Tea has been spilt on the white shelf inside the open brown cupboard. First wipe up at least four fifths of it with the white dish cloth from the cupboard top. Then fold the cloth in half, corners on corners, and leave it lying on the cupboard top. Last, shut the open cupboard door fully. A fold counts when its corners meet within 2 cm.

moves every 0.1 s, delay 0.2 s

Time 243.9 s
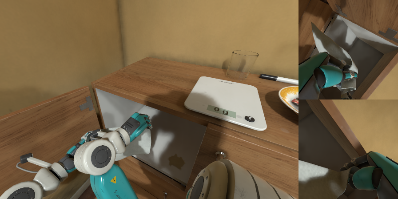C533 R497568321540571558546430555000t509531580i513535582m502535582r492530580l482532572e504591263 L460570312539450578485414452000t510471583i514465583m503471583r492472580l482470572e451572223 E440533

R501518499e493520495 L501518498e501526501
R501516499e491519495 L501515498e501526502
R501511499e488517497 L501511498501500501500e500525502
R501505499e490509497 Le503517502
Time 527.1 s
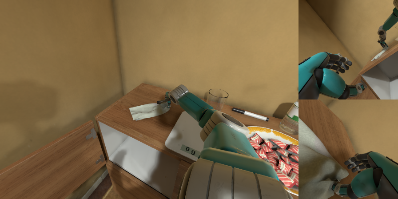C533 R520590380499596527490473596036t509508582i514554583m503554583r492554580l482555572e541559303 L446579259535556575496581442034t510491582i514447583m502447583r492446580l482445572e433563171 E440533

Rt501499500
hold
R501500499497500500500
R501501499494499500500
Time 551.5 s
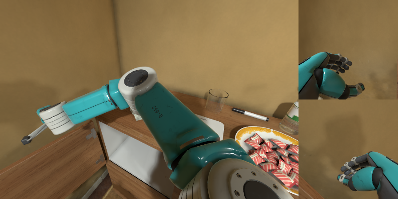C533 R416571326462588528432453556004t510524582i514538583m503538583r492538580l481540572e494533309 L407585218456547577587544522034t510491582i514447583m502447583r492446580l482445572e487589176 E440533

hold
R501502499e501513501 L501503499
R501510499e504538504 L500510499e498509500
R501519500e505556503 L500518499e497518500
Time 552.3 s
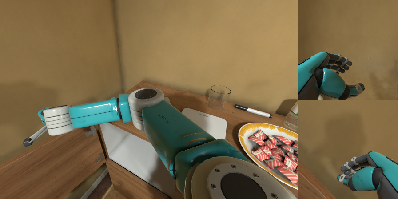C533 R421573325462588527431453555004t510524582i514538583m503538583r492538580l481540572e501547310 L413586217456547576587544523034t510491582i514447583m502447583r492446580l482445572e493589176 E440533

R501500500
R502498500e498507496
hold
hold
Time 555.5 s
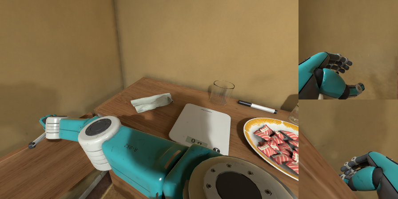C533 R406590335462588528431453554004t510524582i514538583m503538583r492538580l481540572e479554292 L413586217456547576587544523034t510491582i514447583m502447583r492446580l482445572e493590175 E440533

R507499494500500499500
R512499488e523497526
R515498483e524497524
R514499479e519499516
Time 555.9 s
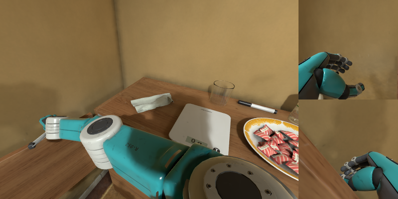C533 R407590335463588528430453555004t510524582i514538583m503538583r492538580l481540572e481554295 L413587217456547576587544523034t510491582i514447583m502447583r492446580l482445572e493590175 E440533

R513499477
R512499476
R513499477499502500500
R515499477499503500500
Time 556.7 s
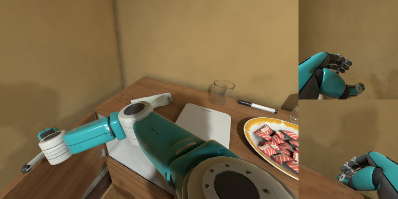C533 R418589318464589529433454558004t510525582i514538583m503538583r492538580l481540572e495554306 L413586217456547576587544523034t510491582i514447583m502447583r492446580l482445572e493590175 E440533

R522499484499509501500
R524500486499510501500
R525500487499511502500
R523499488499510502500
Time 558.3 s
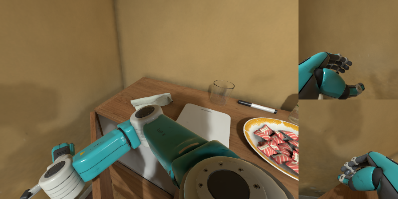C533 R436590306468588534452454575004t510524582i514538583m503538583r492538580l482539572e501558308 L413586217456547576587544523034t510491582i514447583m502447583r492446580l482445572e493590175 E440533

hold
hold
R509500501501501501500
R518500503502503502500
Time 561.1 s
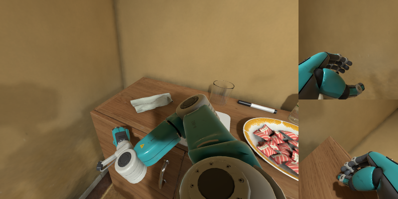C533 R471590327467575557477435572004t510524582i514538583m503538583r492538580l482539572e531553312 L413586217456547576587544523034t510491582i514447583m502447583r492446580l482445572e493590175 E440533

Rl496502501
Rl495503501
R500499499t500496500i500504500m500503500r500503500l495505501
R494494492500498501500
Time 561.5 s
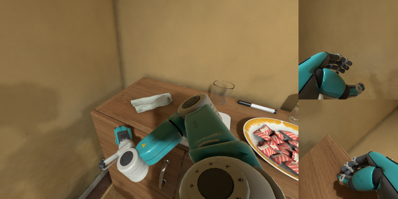C533 R472590328467575558478434572004t510524582i514538583m503538583r492538580l486538571e532552312 L413587217456547576587544523034t510491582i514447583m502447583r492446580l482445572e493590175 E440533

R487489483500496501500t500494500i500505500m500505500r500505500l493511501
R482486478501495500500t500494500i500505500m500505500r500506500l497508500
R479485477501494501500t500495500i500505500m500505500l500505500e480503502
R478484476502492502500t500493500i500508500m500508500r500508500l502505500e479501502
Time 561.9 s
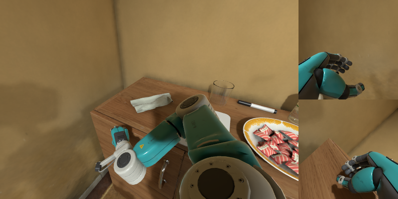C533 R469588324465574557477434572011t510520582i514542583m503541583r492541580l481543572e529553312 L413586217456547576587544523034t510491582i514447583m502447583r492446580l482445572e493590175 E440533

R476482475504490503500t500495500i500505500m500505500r500505500l502503500
R474481474505489505500t500489500i500510500m500510500r500510500l501507500
R473480473506488506500t500495500i500504500m500504500r500504500l500504500
R472479473506487506500t500487500i500512500m500512500r500512500l500510498
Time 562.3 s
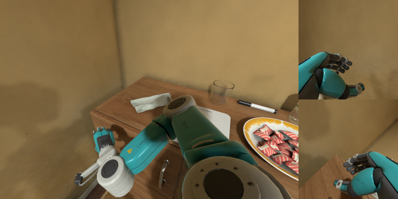C533 R459581314457572555470431566026t510513582i514549583m503549583r492550580l482551572e521554312 L413586217456547576587544523034t510491582i514447583m502447583r492446580l482445572e493590175 E440533

R474480475506487505500
R484487484504491503500m500508500
R495495493
hold
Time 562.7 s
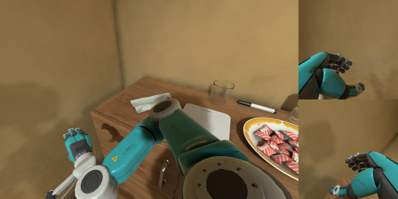C533 R447572303442563552465423554049t510501583i514561583m503560583r492561581l482561571e512556311 L413586217456547576587544523034t510491582i514447583m502447583r492446580l482445572e493590175 E440533

hold
hold
hold
hold
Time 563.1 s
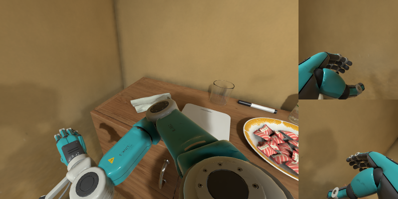C533 R445571302440562551464422552055t510498582i514563583m503563583r492563580l482562570e511556311 L413586217456547576587544523034t510491582i514447583m502447583r492446580l482445572e493590175 E440533

hold
hold
hold
hold
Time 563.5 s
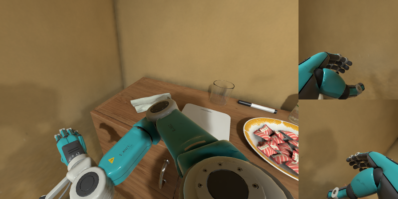C533 R446571302440562551464422552055t510498582i514563583m503563583r492563580l482562570e511556311 L413586217456547576587544523034t510491582i514447583m502447583r492446580l482445572e493590175 E440533

hold
hold
hold
hold
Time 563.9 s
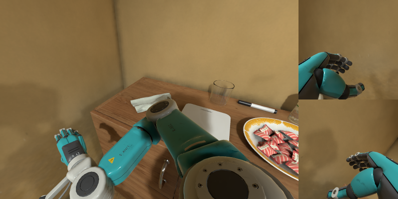C533 R446571302440562551464422552055t510498582i514563583m503563583r492563580l482562570e511556311 L413586217456547576587544523034t510491582i514447583m502447583r492446580l482445572e493590175 E440533

hold
hold
hold
hold
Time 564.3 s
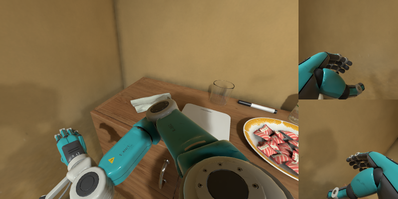C533 R446571302440562551464422552055t510498582i514563583m503563583r492563580l482562570e511556311 L413586217456547576587544523034t510491582i514447583m502447583r492446580l482445572e493590175 E440533

done
